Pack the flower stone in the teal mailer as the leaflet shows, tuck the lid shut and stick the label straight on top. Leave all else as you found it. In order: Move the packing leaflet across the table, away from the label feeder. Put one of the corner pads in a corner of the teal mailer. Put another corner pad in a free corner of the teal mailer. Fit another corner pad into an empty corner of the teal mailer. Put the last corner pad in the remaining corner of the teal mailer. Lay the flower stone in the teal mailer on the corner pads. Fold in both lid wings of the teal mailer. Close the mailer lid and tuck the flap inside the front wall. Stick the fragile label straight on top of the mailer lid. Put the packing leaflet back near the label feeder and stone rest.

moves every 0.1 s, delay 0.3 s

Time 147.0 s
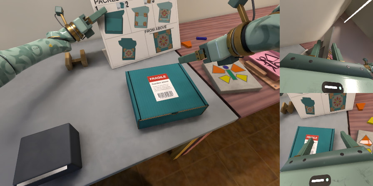C552 R542565338463570560585501552090e624517267 L468553398578470556537450422036e408553298 E500552

hold
hold
L500500499500500500464
hold
hold
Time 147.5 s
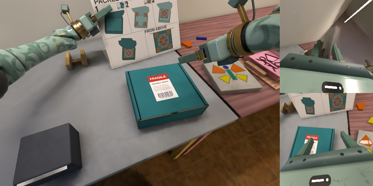C552 R542565338463570560585501552090e624517267 L471552399577470556537450422036e411553300 E500552

hold
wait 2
L499494500501500499500
L498488499502500498500
L496479497502499497500e492491499
L496473494
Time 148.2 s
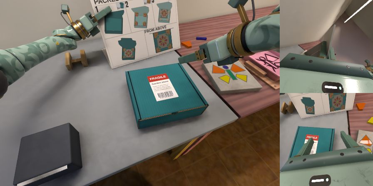C552 R542565338463570561585501552090e624517268 L471552399577470556537450422003e411553300 E500552

L496471493501501495500
L496474495
L497483497502500496500
hold
hold
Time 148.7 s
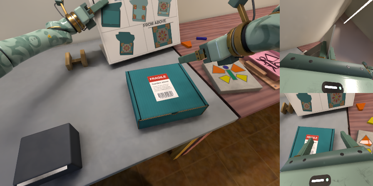C552 R542565338463570560585501552090e624517267 L469542398577469556536450422003e405546298 E500552

hold
hold
L500496498501500496500
L492496494
L479497486
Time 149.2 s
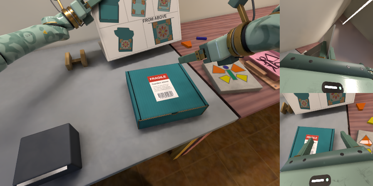C552 R542565338463570560585501552090e624517267 L469540397577468556536450421003e405546298 E500552

L469497479
L464496476501501497500
L463496475
L463496475e471495476
L463496475502500497500e474494476
